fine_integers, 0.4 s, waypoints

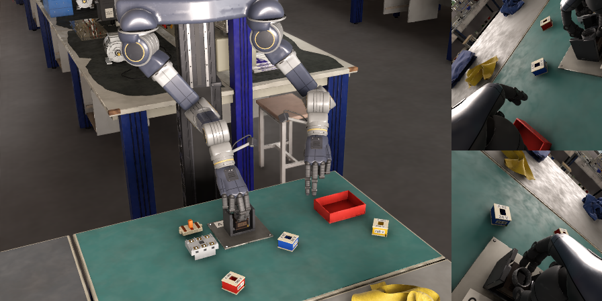R 546 -8 63, 0 0 -100, 99 17 0, 30, tips 15 25 124, 24 70 125, 6 70 125, -10 40 66, -21 39 60. L 495 227 101, 0 0 -100, -94 34 0, 96, tips 15 12 123, 24 -105 124, 6 -106 125, -10 -40 66, -22 -39 60. Base. Camera 1966 -331 975, -88 18 -44, 22 98 -3
54593,-784,6313,-20247,-23986,23,3007,1548,2492,12437,2357,6956,12535,595,7042,12496,-987,4026,6628,-2134,3933,5985,49509,22739,10071,-17995,25741,28,9600,1509,1228,12299,2394,-10542,12434,595,-10620,12530,-994,-4003,6635,-2151,-3882,5952,0,0,0

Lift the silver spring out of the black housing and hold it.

54609,-774,6340,-20252,-23990,16,1131,1582,3298,12270,2323,6296,12428,595,6608,12404,-988,4027,6486,-2119,3935,5890,49505,22759,10054,-17995,25741,26,9600,1504,1199,12308,2311,-10567,12423,600,-10621,12530,-1002,-4030,6675,-2156,-3918,5971,9,8,0
